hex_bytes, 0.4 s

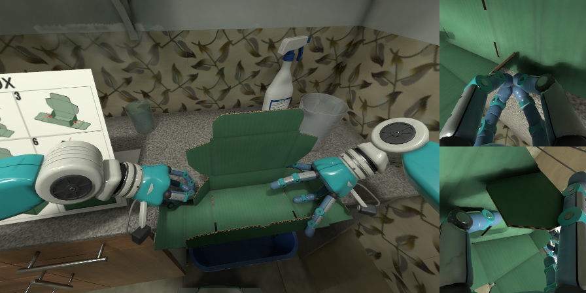R 168 352 190, -70 70 -10, -70 -71 -4, 86, tips 0 -26 122, 80 0 121, 0 73 123, -87 0 115. L -74 347 202, 62 73 28, -44 62 -65, 6, tips 0 9 123, 8 0 123, 0 -10 123, -9 0 123. Base. Head 0 45. Camera 382, 0 71 71, 100 0 0

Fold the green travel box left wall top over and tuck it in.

8008008008008008000C08008008008008008008008008008008008009BD80887773F5F08AEF5580080080080F8007FC800800800800800800800800800800800
